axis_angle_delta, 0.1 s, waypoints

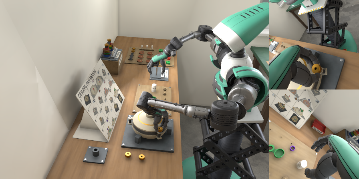R 448 -215 150, 0 1 -100, 100 1 0, 56, tips 15 11 124, 24 82 125, 7 82 126, -10 40 66, -21 39 60. L 413 275 104, 0 2 -100, 64 77 1, 19, tips 13 -29 124, 24 -63 125, 6 -63 125, -10 -40 60, -21 -40 55. Base. Camera 455 1283 926, 7 -85 -52, -99 -10 3

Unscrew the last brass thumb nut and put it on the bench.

right position: -0.1 0.0 0.0; rotation: -0.07 -0.08 -0.99 0.5; gripper: 5.6; thumb: 0.0 0.0 0.0; index: 0.0 0.0 0.0; ring: 0.0 0.0 -0.1; little: 0.0 0.0 0.0
left position: -0.3 0.1 0.0; rotation: 0.00 0.01 1.00 17.2; gripper: 0.6; thumb: 0.4 -2.0 -0.6; index: -0.1 0.8 -0.2; middle: 0.0 0.8 -0.3; ring: 0.0 0.0 -0.1; little: 0.0 0.0 0.0
base: 0.0 0.0 0.0
